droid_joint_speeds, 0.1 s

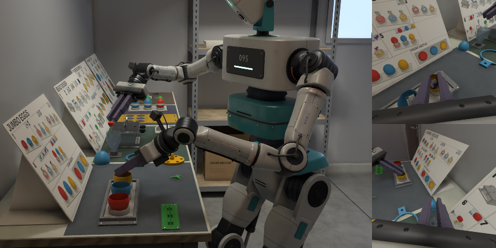R joints -9 70 8 123 -106 45 -1, 506 -300 954, 71 41 -57, 50 -87 0, 15. L joints 35 18 -33 89 -123 59 -27, 601 8 865, 45 -68 -58, -83 -55 0, 21. Torso joints 341. Base. Camera 1081 1181 1325, -50 -83 -24, -86 51 1

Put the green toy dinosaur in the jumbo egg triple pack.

[0.00, 0.00, 0.00, 0.00, 0.00, 0.00, 0.00, 0.88, 0.00, 0.00, 0.00, 0.00, 0.00, 0.00, 0.00, 0.78, 0.000, 0.000, 0.000, 0.00]
